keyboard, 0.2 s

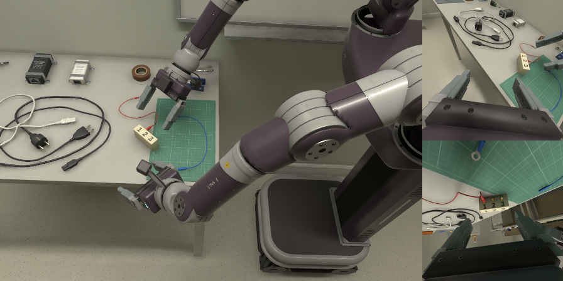R -123 753 603, -50 67 -55, 75 1 -67, 94. L -134 738 391, -59 58 56, 68 0 73, 94. Camera 834, 4 82 57, 100 -5 0

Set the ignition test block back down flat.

R> a3 f11 s7
